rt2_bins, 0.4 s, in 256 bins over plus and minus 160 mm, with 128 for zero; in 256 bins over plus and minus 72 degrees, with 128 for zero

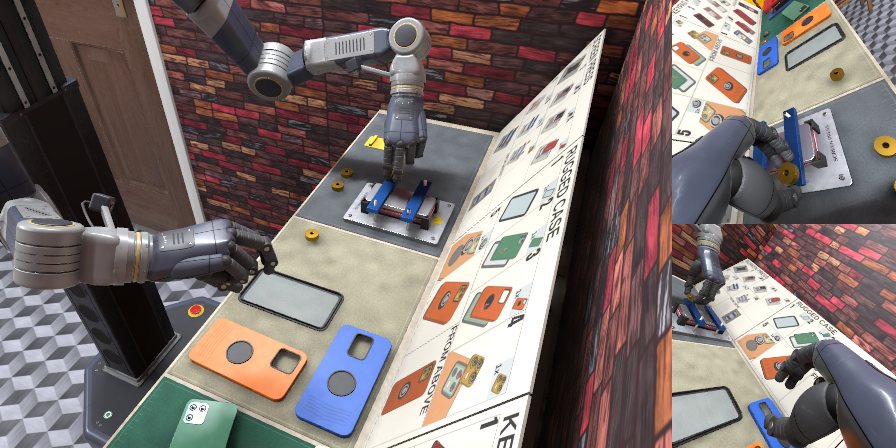R 436 -139 143, 39 35 -85, 63 57 53, 37, tips 15 20 125, 24 73 125, 6 73 125, -10 40 66, -21 39 59. L 496 265 68, 0 0 -100, -30 96 0, 27, tips 15 -25 124, 23 -68 125, 6 -67 125, -10 -43 56, -22 -42 51. Base. Camera 755 -508 635, -34 67 -66, 91 42 -3

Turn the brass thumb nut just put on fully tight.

0 128 128 128 128 128 128 156 128 128 128 128 128 128 128 128 128 128 128 128 128 128 128 128 128 128 128 129 209 164 128 128 128 128 128 128 128 127 128 128 130 132 129 130 134 128 128 128
